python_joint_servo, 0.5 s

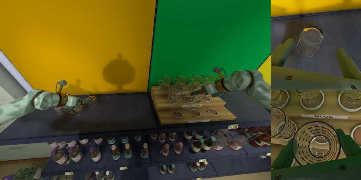R joints 32 66 -18 102 -131 82 -21, 510 -416 155, 61 20 -77, 30 -95 -1, 79. L joints 63 67 -72 106 -123 42 6, 539 291 108, 67 -37 -64, -45 -89 5, 86. Torso joints 646. Base. Camera 99 -6 499, 80 -5 -60, -6 -100 0
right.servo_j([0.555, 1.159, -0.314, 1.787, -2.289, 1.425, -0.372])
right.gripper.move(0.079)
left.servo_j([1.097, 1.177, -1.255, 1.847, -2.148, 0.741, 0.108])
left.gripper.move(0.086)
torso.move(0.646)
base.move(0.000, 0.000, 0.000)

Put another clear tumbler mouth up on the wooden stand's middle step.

right.servo_j([0.713, 1.029, -0.434, 1.611, -2.366, 1.433, -0.452])
right.gripper.move(0.069)
left.servo_j([1.097, 1.178, -1.261, 1.835, -2.170, 0.734, 0.079])
